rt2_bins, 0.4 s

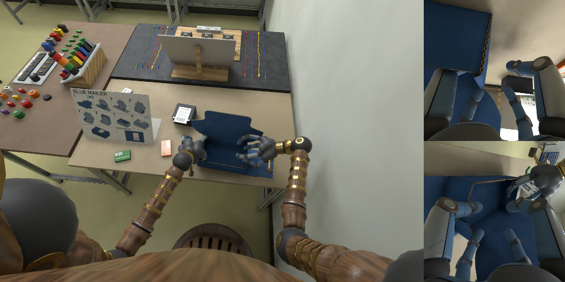R 577 -73 111, 5 83 -55, 66 39 64, 74, tips 0 -47 179, 47 0 179, 0 47 179, -49 0 180. L 599 175 69, 69 -2 -72, -57 60 -56, 77, tips 0 47 179, 45 0 179, -1 -50 179, -47 0 179. Base. Camera 95 9 1020, 49 8 -87, 16 -99 0

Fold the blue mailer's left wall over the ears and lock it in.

0 128 128 128 128 128 128 136 128 127 128 128 128 128 128 128 128 129 128 127 127 128 126 120 138 128 173 128 128 128 129 129 128 129 130 128 128 128 128 128 128 128
